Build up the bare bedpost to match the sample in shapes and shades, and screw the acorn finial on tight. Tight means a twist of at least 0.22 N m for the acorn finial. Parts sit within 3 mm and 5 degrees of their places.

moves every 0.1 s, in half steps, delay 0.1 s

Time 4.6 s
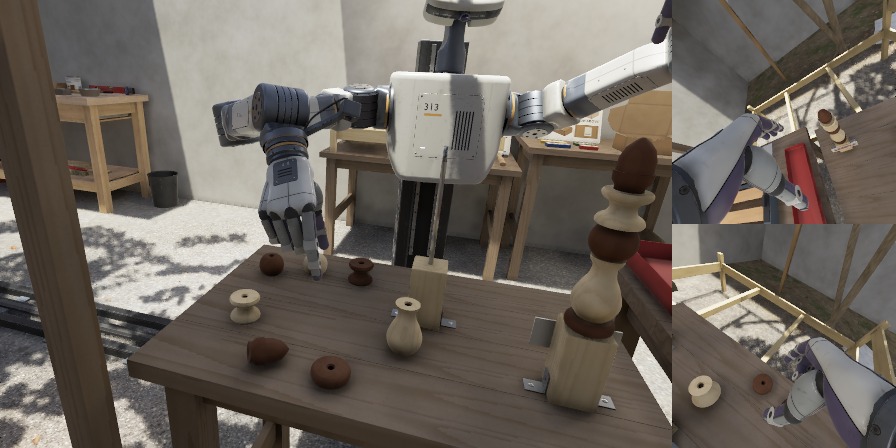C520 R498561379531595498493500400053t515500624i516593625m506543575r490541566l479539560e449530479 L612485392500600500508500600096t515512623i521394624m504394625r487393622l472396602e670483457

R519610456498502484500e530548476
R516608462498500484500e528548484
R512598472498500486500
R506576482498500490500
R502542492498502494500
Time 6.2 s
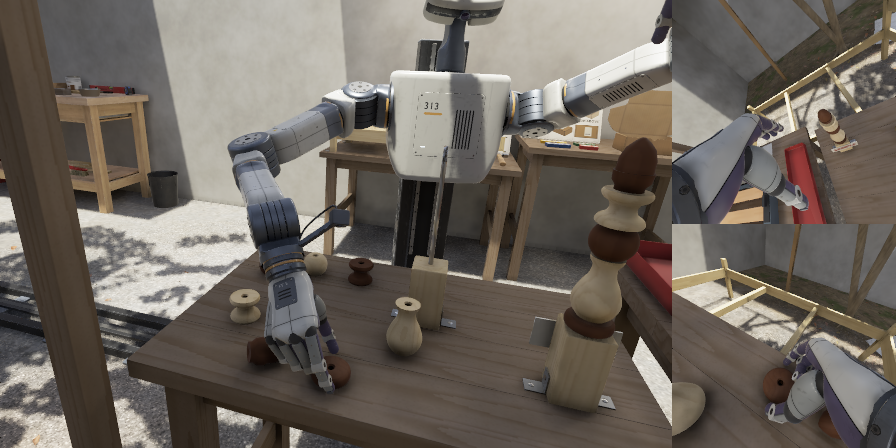C520 R503598369545589497493500400044t515506624i516586625m506543575r490541566l479539560e459548473 L612485392500600500508500600096t515512623i521394624m504394625r487393622l472396602e670482457

Rt500507500i500493500m500500498r500500498l500500499
R500502500t500513499i500487499m500500497r500500497l501500497
Rt500518498i501483498m500500497
Rm500500497r500500497l501501497
Rt501519497i502482497m500500497r500500497l501500497
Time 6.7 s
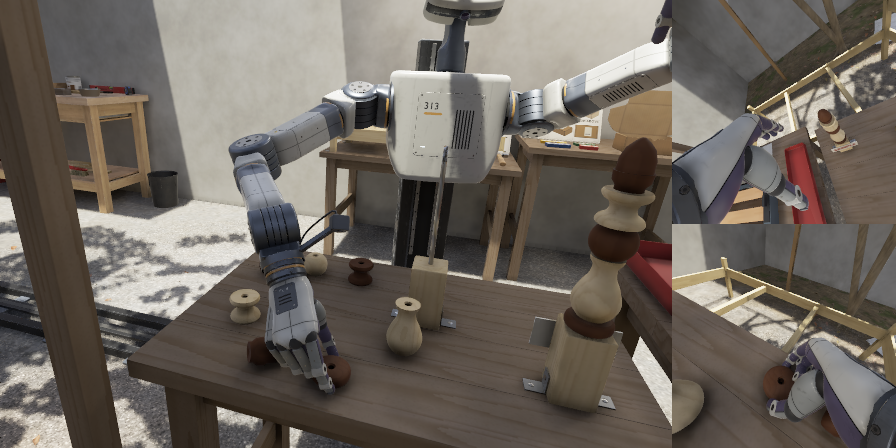C520 R503600369545589497493500400034t515513624i515579625m506544572r490540564l479539557e459549473 L612485392500600500508500600096t515512623i521394624m504394625r487393622l472396602e670482457

Rm500500497
R500492500m500500497r500500497l500500498
R500474500t500517498i501483498m500500497l500500498
R502442500498496500500t500516498i501484498m500500497r500501497l500500498
R504406504498490500500t501515498m500500497r500501497l500501498e486460496
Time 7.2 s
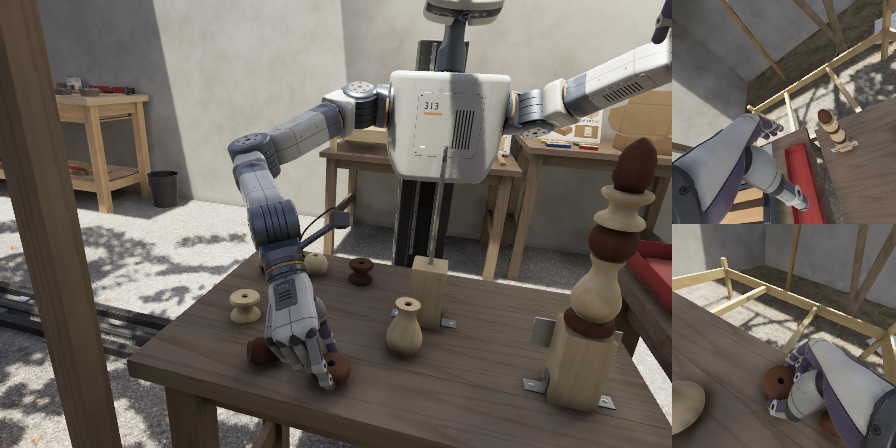C520 R503598369545589497492500400033t515513624i515579625m506544567r490540559l479539553e459548474 L612485392500600500508500600096t515512623i521394624m504394625r487393622l472396602e670482457

R514384512500484500500t502514498i502485498m500500497e484450498
R524374520500480500500i501486498m500501498r500501498e484448500
R536382532500478500500t501513499i501487499l500501499e486454500
R544384537500478500500m500501499r500501499
R547388543502478500500t500512499r499501499l500501499
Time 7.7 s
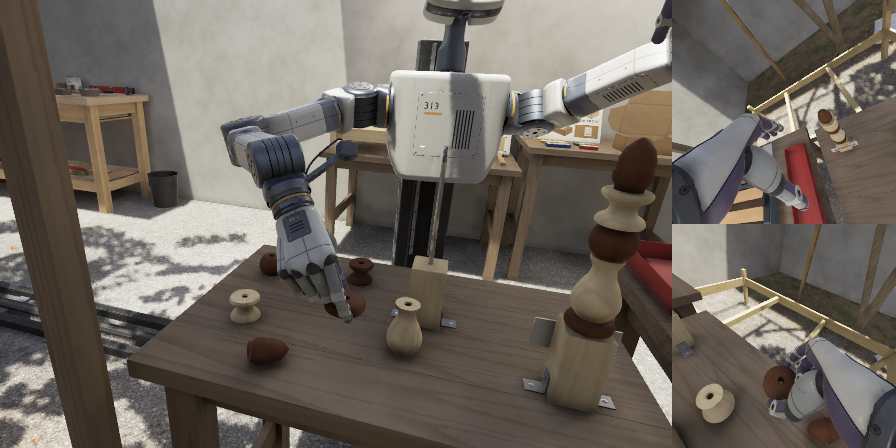C520 R508572373545589502506499400034t515513624i515579626m506545563r490542556l478541551e455538473 L612485392500600500508500600096t515512623i521394624m504394625r487393622l472396602e670482457

R551388545502478500500
R551388545500478498500
R553390545500478498500
R551392545500478500500t501512499i502488498r500501500
R553390545502478500500t501511499e510452486
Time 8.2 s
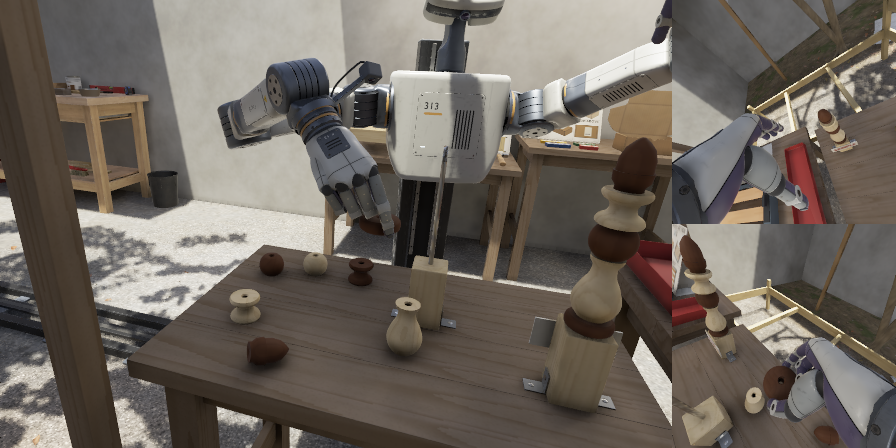C520 R520546384544589510523499403034t515513624i515579626m506545563r490543556l478542551e454529473 L612485392500600500508500600096t515512623i521394624m504394625r487393622l472396602e670482457

R551390545500478500500i501489498
R553390545502478500500t501513499i501488499
R559402553500478500500t501515498i501486498
R571420561502476500500i501485498
R575456567500476500500
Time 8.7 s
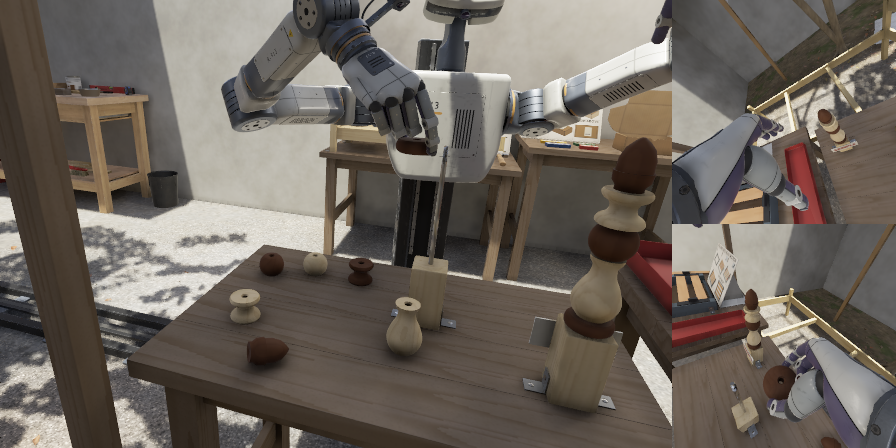C520 R532521396541589517540499408034t515513624i516579625m506545563r490543556l478542551e458519468 L612485392500600500508500600096t515512623i521394624m504394625r487393622l472396602e670482457

R571490563500478500500
R553512547500486498500i501486498e502504498
R530514528502492498500t501514498
R510506510
Rt501513499i501487499
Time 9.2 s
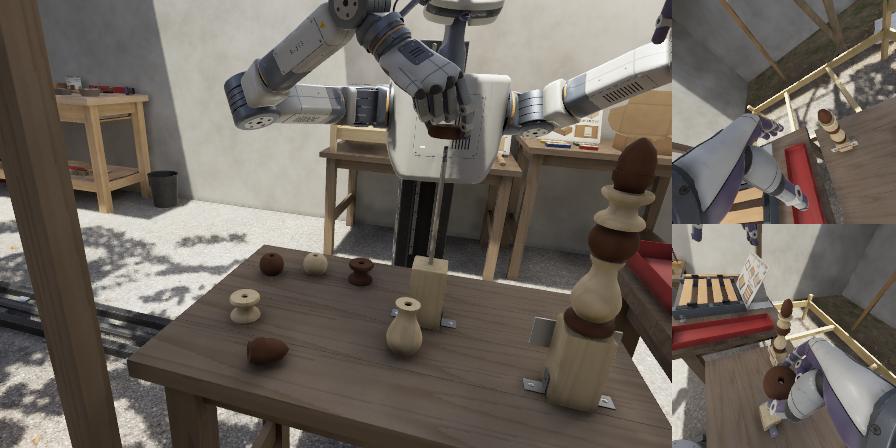C520 R544519408539589523551500414034t515513624i515579625m506545563r490543556l478542551e460517467 L612485392500600500508500600096t515512623i521394624m504394625r487393622l472396602e670482457

hold
hold
Ri501487498
R502504500
R502510500
R502514500
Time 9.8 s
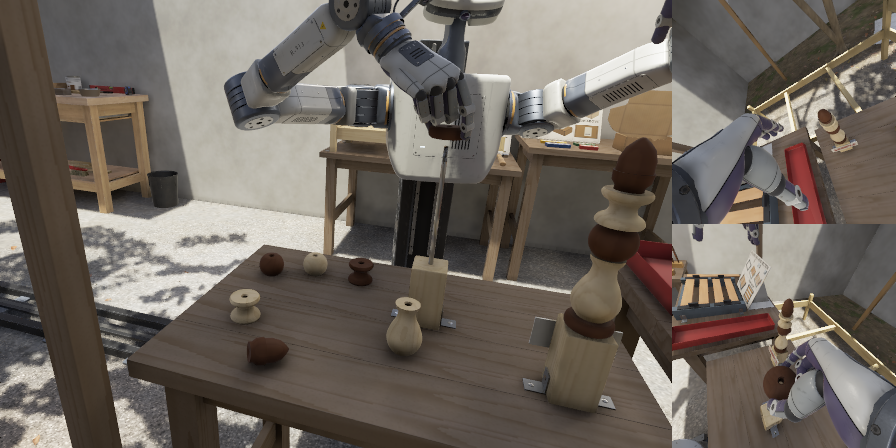C520 R545520408539589523551500414034t515513624i515579625m506545563r490543556l478542551e460517467 L612485392500600500508500600096t515512623i521394624m504394625r487393622l472396602e670482457

R500514500
R500512500
R500512500
R500512500
R500514500
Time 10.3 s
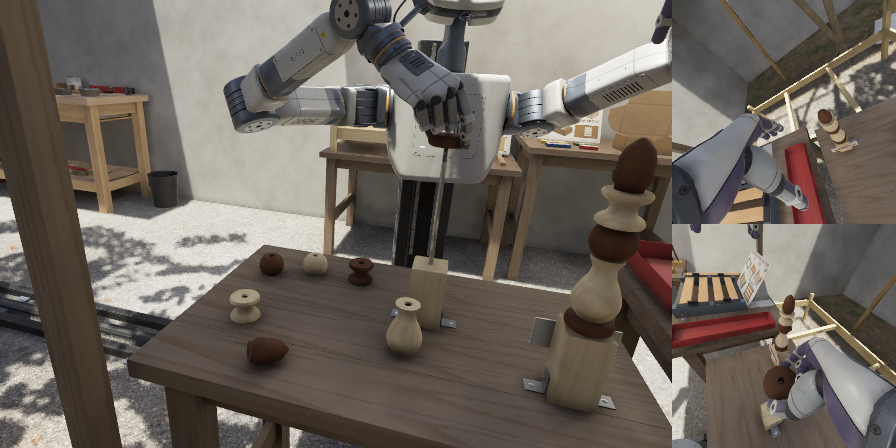C520 R545523408539589523551500414034t515513624i515579625m506545563r490543556l478542551e459519467 L612485392500600500508500600096t515512623i521394624m504394625r487393622l472396602e670482457

R500514500
R500514500
hold
R500502500
hold
